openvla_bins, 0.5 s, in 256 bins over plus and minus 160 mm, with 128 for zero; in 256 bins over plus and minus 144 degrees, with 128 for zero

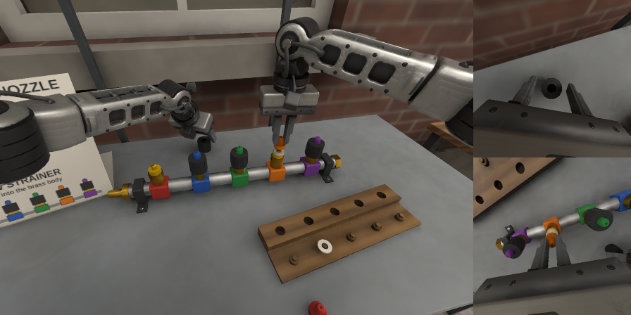R 105 -46 495, 0 76 65, -100 5 -5, 15. L -105 -68 660, 17 33 93, 94 22 -26, 60. Base. Camera 1248, 0 -76 -65

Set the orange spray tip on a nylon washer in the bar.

128 136 135 128 128 128 22 128 144 141 128 128 128 138 128 128 128
